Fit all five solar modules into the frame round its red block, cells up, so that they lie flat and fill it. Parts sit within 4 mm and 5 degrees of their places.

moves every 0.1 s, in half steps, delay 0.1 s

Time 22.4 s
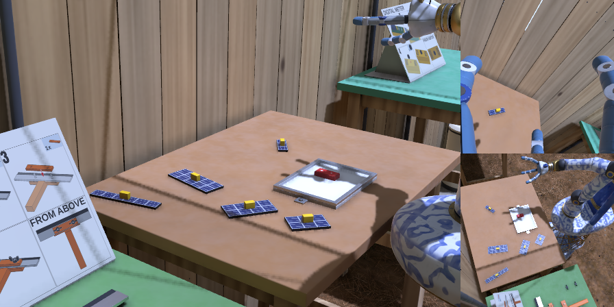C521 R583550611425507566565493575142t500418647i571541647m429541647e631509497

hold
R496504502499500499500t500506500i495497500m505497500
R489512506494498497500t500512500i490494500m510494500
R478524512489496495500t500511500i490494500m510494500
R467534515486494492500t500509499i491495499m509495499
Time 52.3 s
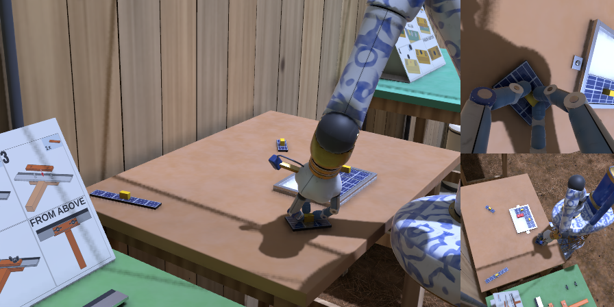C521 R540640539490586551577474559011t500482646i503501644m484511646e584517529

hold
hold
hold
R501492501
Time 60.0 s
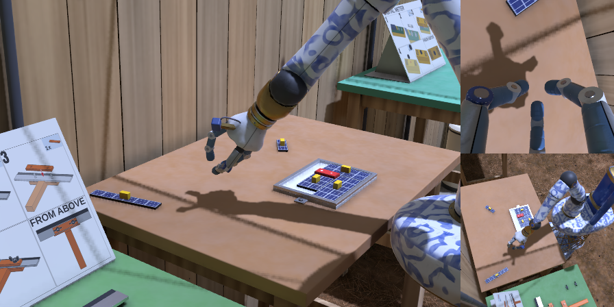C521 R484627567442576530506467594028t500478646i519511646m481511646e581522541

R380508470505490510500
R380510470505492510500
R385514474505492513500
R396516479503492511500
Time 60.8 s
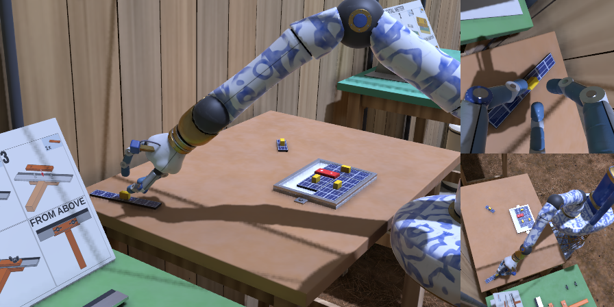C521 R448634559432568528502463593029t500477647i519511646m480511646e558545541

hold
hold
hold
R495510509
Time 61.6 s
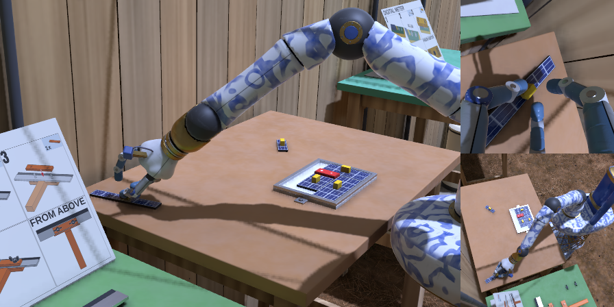C521 R444639562432567529502463593029t500478647i519511646m481511646e555551543

R490508505t500505500m504498500
Rt500505500i496498500m504498500
Rt500505500i496498500m504498500
R500502500t500505500m504498500
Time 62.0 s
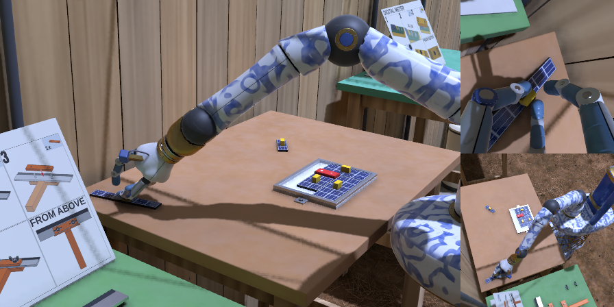C521 R442640563432567529502463593016t500485647i514508646m485509646e554553543

Rt500505500i496498500m504498500
R500502500t500501500i496498500m501499500
Rt500499500i496498500m499500500
R500502500i496498500
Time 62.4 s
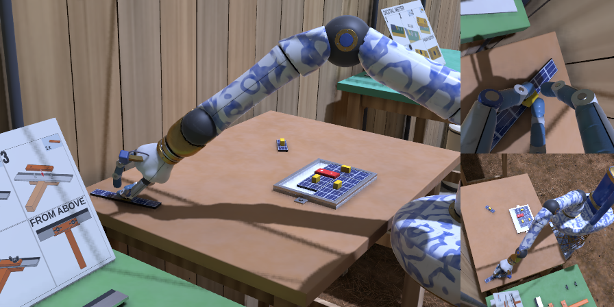C521 R442640563432567529502463593012t500486647i510506646m486509647e554553543

Ri496498500
Ri496497500
Ri496497500
Rt500502499i499499499m501498499
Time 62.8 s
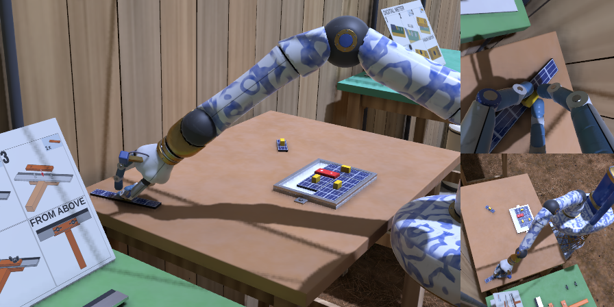C521 R442641563432567529502463593010t500486647i506503647m486509647e554554543

Rt500506497i495497496m507495496
Rt500510495i490495493m512492494
Rt500512495i489494493m514492493
R500494500
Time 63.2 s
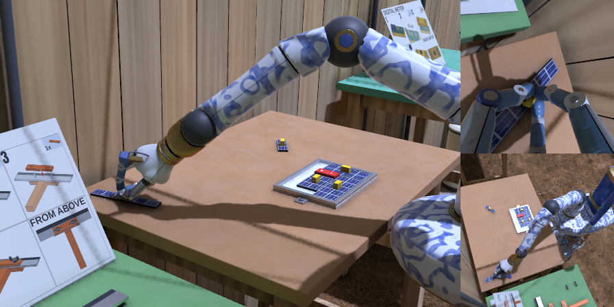C521 R442640563432567529502463593003t500488646i502501643m488508646e554554543

R501486499t500509496i495497497m510492494
R503476500t500507496i498498498m508493495
R501470501m508492495
R500472500
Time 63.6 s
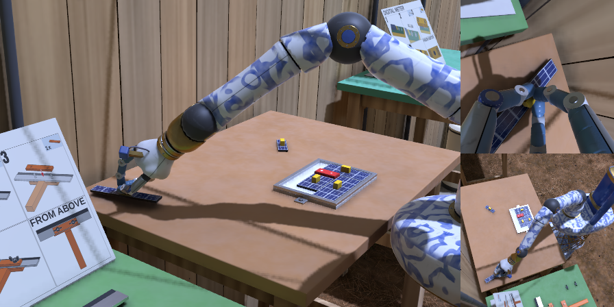C521 R442636563432567529502463593003t500488646i502501643m488508646e555551544

R500478500t500507497i497498499
R500486500
hold
hold
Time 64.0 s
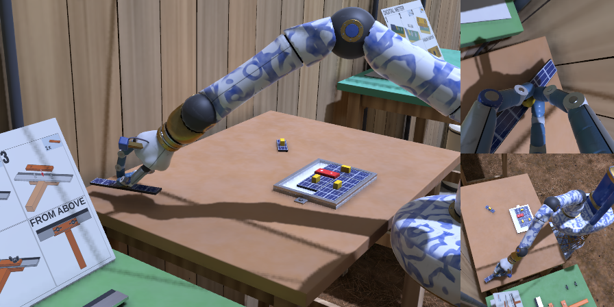C521 R442633563432567529502463593003t500488646i502501644m488508646e556550544

hold
R517488508500494500500
R540478516499486501500t500508496m507492495
R567472528500476503500m508491495
R589478534499468501500t500510495i496498497m509490494
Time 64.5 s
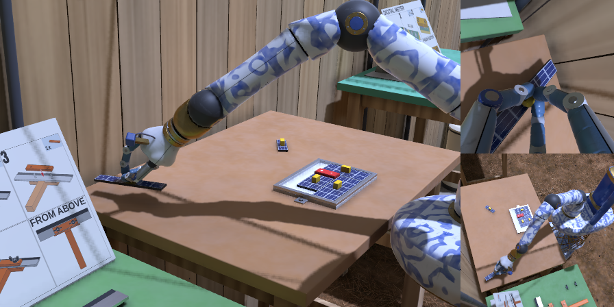C521 R450628566428566522493462592003t500488646i502501644m488508646e563541547

R607492538496462499500i495497497m511490493
R614500542497460500500t500511494i495497496m512489492
R616500540497456503500
R616498540494454503500i495497497
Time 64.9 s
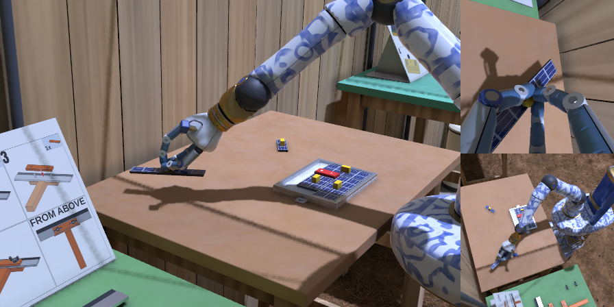C521 R471627573425566503471463588002t500488646i501501643m488507646e588537574

R617500542496454502500
R616502543496454502500
R615500545496454502500
R616500546497454500500
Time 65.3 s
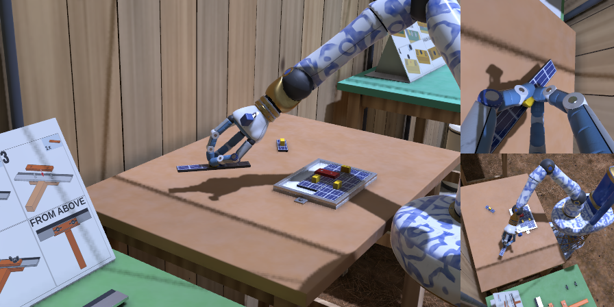C521 R497627582427564476444463574002t500488646i501501644m488507646e610539586

R617500545499454499500
R615500545499456499500
R615502545497456500500
R613508543499454499500
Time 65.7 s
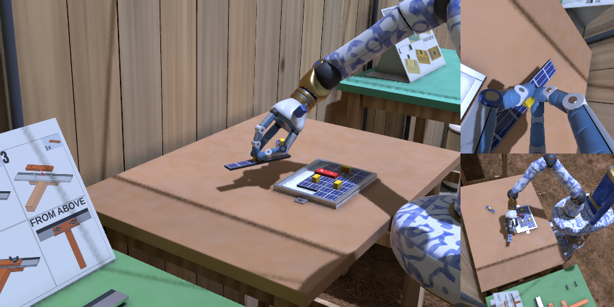C521 R523627591438564454423463552002t500488646i501501644m488507646e622541589

R600512539499458499500t499511494i496497498m512488492
R584516533499466499500
R560516524499476499500
R537516513499484499500
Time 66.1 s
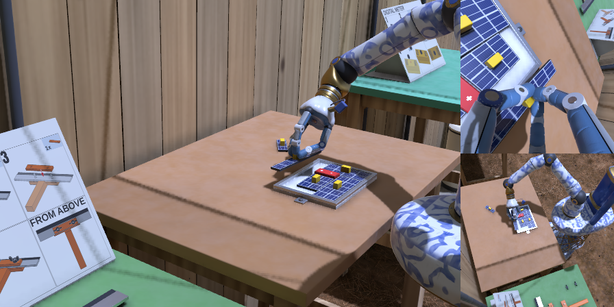C521 R545630599455564438411464528002t500488646i501501644m488507646e627547593

R519518507
R506520503t499510495i499499499m510489493
R500514500t499508496i502501501m509491494
Rt499509496
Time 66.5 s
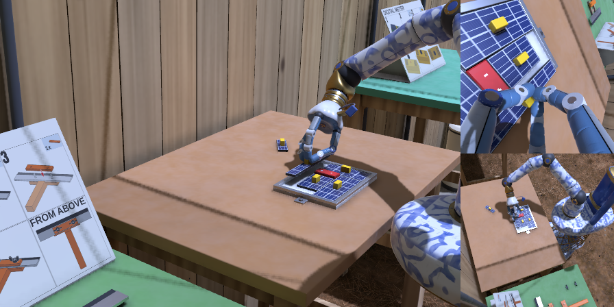C521 R548634600457564436410464525003t500488646i502501644m488507646e626549595

hold
Rt499509495
R500500500501498501500
R501502501503496506500
